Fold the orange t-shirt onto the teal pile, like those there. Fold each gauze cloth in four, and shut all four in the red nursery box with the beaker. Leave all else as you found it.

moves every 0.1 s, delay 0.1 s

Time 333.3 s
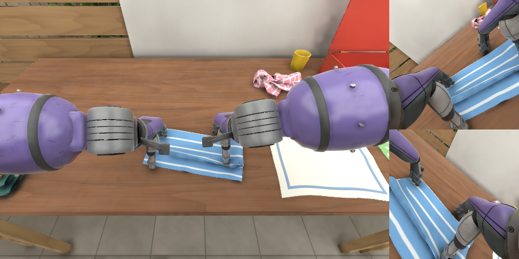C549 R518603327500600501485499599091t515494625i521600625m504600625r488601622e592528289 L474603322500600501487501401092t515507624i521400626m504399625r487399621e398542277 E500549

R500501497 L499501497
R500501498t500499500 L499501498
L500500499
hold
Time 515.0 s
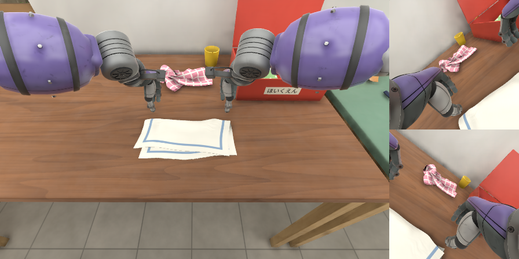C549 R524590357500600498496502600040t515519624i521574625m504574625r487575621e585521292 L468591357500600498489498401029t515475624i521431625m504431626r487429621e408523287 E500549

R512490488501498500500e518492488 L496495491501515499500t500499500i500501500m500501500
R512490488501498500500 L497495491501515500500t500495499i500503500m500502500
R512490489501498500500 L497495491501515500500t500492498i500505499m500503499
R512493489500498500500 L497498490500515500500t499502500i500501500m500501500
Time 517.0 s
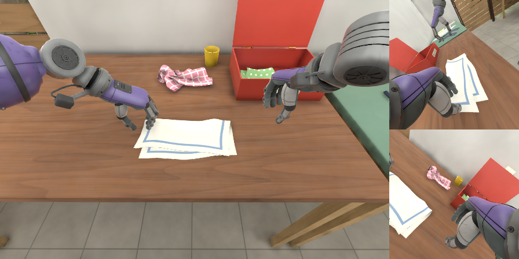C549 R548576332500600500483500598040t515519624i521574625m504574625r487575621e614517264 L462593334501600500402501478024t514473624i521434625m504434625r487432621e394530274 E500549

R508496491 L499506492500512500500
R506497492499499500500 L499506493500510501500
R505498493 L500506495500508501500e502500502
R505498494500499500500 L500506496500505500500e501500501
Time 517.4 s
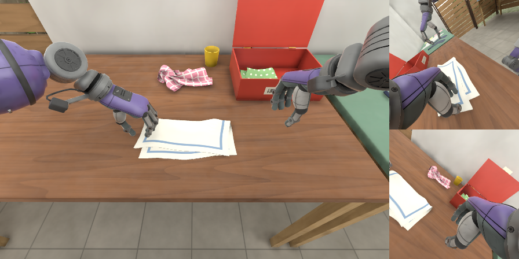C549 R551575329500600500482500598040t515519624i521574625m504574625r487575621e617518259 L462595330501600500400501494024t514473624i521434625m504434625r487432621e394533275 E500549

R504498495 L499506498500503500500e501501501
R503498496 L499507499
R502499497 L500509500
R502499498 L500510500
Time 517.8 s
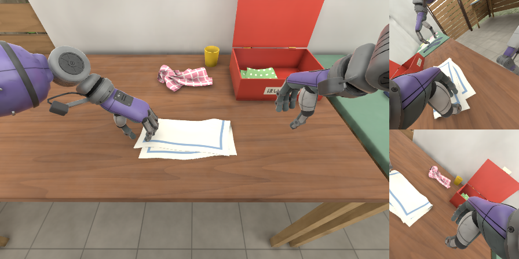C549 R553574326500600500481500598040t515519624i521574625m504574625r487575621e619519257 L462597329500600501400500502024t514473624i521434625m504434625r487432621e395533275 E500549

R501499498 L500508500
R501499498 L500507500
R501500498 L500506500
L500505500
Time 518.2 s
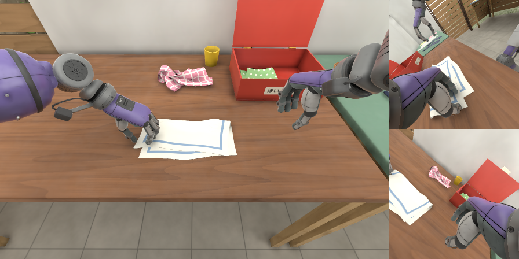C549 R554573325500600500481500598040t515519624i521574625m504574625r487575621e619519255 L462601329500600500400500501024t514473624i521434625m504434625r487432621e395535275 E500549

R500500498 L500504500
L500504500
R500500499 Lm500499500
Li500498501
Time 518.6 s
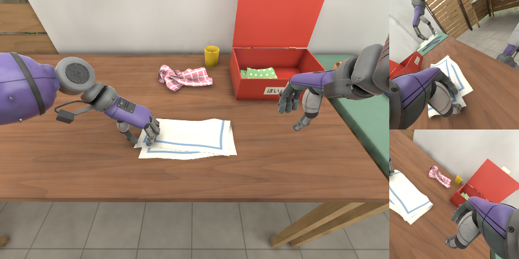C549 R554573325500600500481500598040t515519624i521574625m504574625r487575621e620519255 L462603329500600500400500501024t514473624i521434625m504434625r487432621e396536276 E500549

hold
Lm499498501
hold
Li500497501
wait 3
R501500501 Li500496501
hold
R500500501 Lm500498501
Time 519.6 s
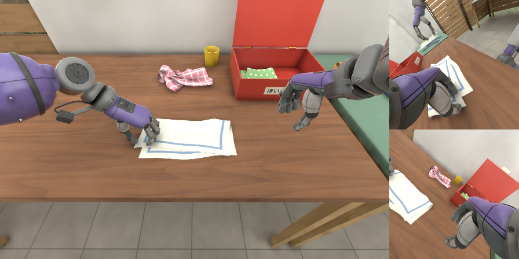C549 R554573325500600500481500598040t515519624i521574625m504574625r487575621e620519255 L462603329501600500400501501024t514473624i521434625m504433625r487432621e396536276 E500549

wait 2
Lt501496500i500504500m500505500r500504500
Li500505500
Li500506500m500505500r500504500
L499504500t500497501i500506500m500505500r500504500
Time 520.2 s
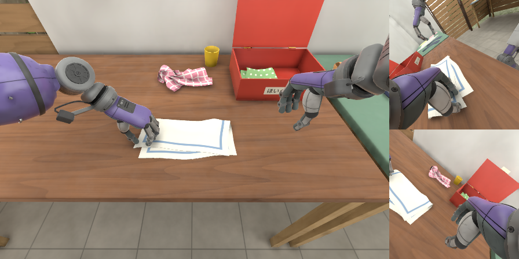C549 R554573325500600500481500598040t515519624i521574625m504574625r487575621e619519255 L462603329501600501400501501018t515470624i521437626m504437625r487436621e395536276 E500549

Li500506500m500505500r500504500
Lt500497501i500506500m500505500r500504500
Lt500495500i500506500m500505500r500504500
Lt500494500i500506500m500505500r500504500
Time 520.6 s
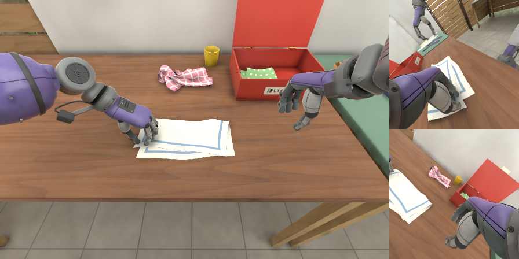C549 R554573325500600500481500598040t515519624i521574625m504574625r487575621e619519255 L462603329501600501400501501009t515468625i521444626m504442625r487440621e396536276 E500549

Lt500493499i500507499m500505500r500504500
Lt500494500i500507499m500506500r500504500
Lt500494500m500506500r500504500
Lt500494500i500504499m500505500r500505500
